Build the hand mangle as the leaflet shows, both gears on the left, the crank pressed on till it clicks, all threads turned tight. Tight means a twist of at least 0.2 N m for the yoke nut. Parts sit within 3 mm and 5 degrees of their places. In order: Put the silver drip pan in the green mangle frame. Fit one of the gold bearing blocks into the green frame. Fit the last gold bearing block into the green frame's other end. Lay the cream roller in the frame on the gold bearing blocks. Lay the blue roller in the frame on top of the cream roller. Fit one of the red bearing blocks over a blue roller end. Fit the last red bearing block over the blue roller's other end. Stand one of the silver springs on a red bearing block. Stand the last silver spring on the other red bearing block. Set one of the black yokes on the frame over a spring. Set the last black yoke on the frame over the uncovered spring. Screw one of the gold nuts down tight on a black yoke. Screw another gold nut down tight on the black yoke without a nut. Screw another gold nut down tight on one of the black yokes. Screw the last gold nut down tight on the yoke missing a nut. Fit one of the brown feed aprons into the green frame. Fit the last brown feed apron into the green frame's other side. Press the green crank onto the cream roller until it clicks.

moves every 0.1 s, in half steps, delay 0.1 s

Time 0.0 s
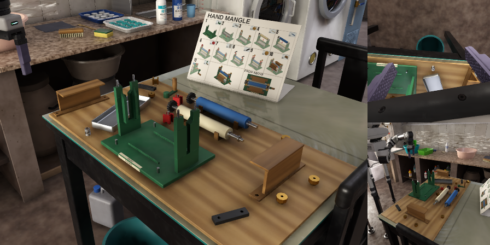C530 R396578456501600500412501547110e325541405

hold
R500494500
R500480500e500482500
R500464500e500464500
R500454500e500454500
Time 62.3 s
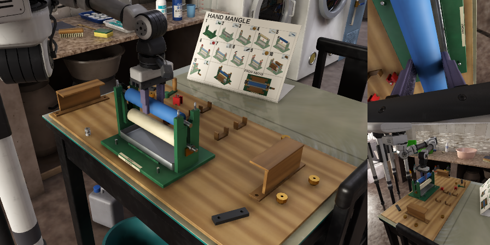C530 R481615472499600500428499431040e406541518

R497518498
R497512498
R497506498
R498504496
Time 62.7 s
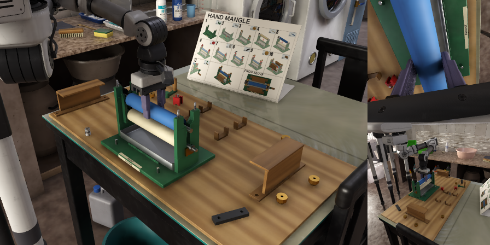C530 R481619473499600501428500431040e406542519

hold
hold
hold
R495500496
R495504496
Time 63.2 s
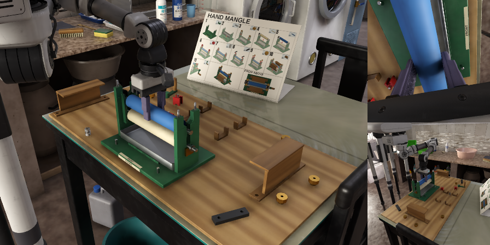C530 R482620473499600501428500431040e407543519

R495506494
R495508494499502502500
R495506494
R497492498500500500500
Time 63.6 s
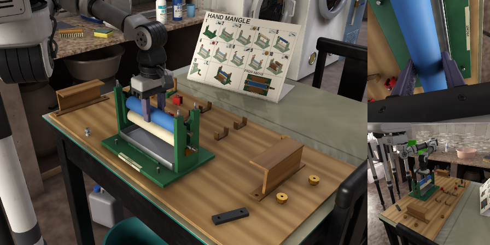C530 R482622473499600501428500431040e407544519

hold
hold
hold
hold
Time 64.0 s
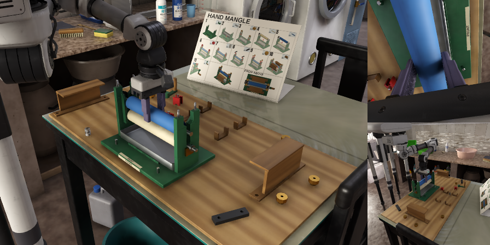C530 R482621473500600501428501431040e407543519

hold
R500496500500500500500
hold
hold
hold
R500500500500500500517
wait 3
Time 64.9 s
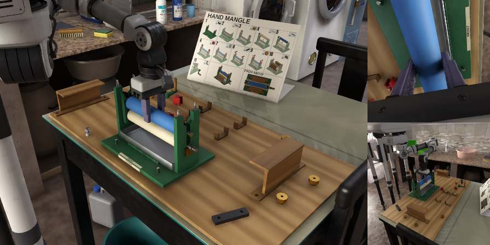C530 R482622473500600501428500431040e407544519

hold
hold
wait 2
R497480498499502502500
R497458498
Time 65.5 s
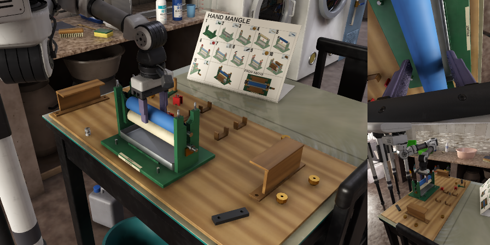C530 R482621473500600501428501431057e407543519

R498442509499500502500
R503436527500498500488
R511448566500494500500
R518472600500490500500
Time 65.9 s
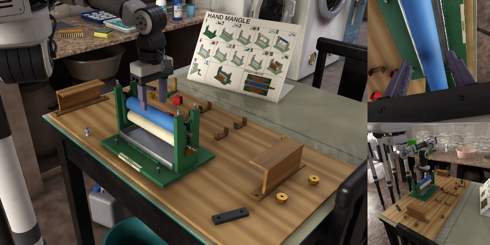C530 R481610475499600500427500431057e403538517

R522508615499486502500
R520542614500484500500
R520570601500482500500
R518586590501482498500
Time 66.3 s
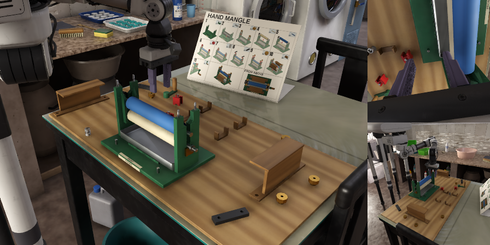C530 R485610497499600499434498425045e398541517

R516590576501488498500
R511584563501492498500
R507566545
R504544528
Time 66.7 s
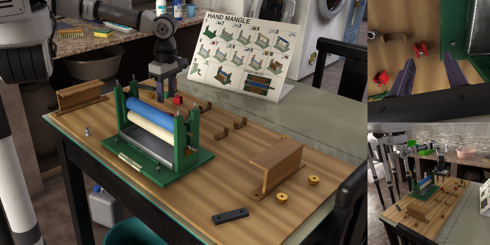C530 R488628514499600498442498419045e400551519

R503522512
hold
hold
hold
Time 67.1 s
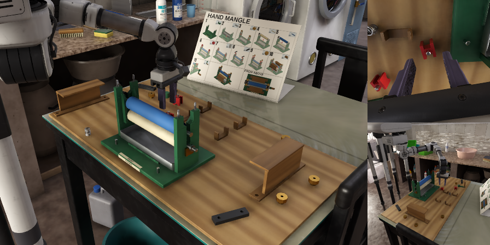C530 R489634517500600499442499418045e401554520

R498510499
R500522497500498500500
R500536497500496500500
R500544497
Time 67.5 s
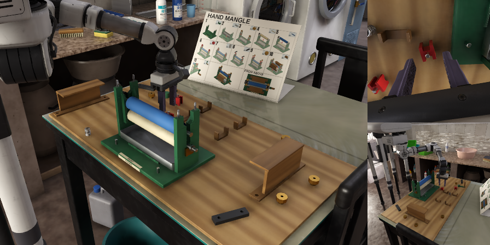C530 R489637517500600499443499418045e401555520

R498538499
R500524500
R500510500
hold
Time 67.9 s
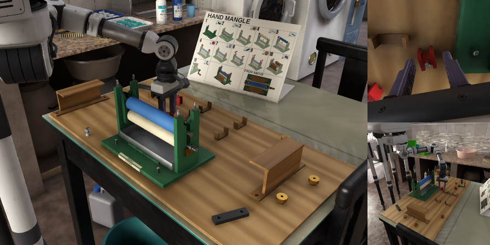C530 R489644517500600499444499417045e402559520

hold
R500500500500500500460
R500500500500500500460
R500500500500500500460
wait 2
R500500500500500500467
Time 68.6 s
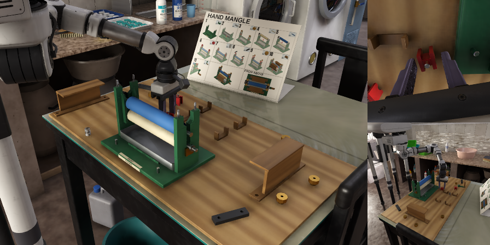C530 R489644517500600499444499417033e402560520

hold
hold
hold
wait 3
R500480500
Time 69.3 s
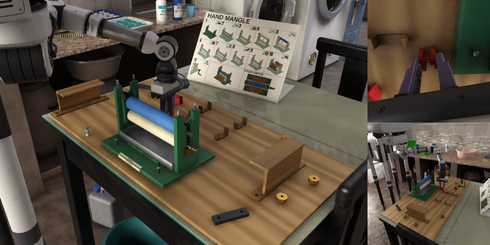C530 R489644517500600499444499417024e402560520

R498458499500496500500
R492426494500478500500e482464494
R484402488499460502500e477452491
R477388483499442502500e471442486
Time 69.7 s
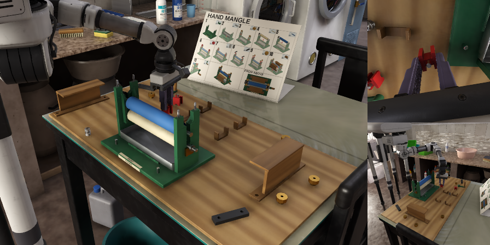C530 R487633516500600499453499412024e400555520

R474386481500432500500
R468388476500424500500
R463390473497420500500
R452396467497420500500
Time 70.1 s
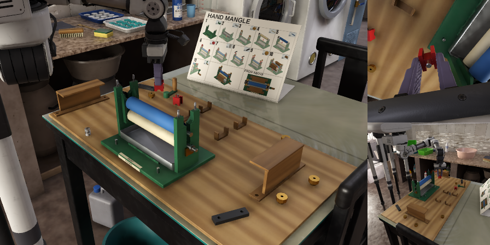C530 R481608512500600499501499400024e392542516

R441406462497422500500e438462462
R427428451499426502500e424480459
R419454445499434502500e418498457
R426492448499454502500e429522468
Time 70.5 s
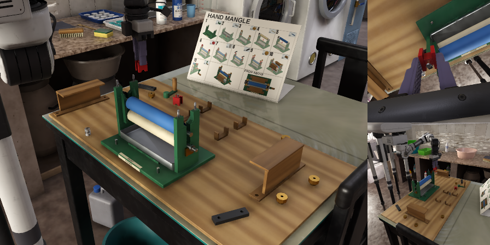C530 R468590503502600499554498416024e379532507

R445526460497472500500e447532478
R471540479497486500500e470524490
R489536492e491516498
R500522497
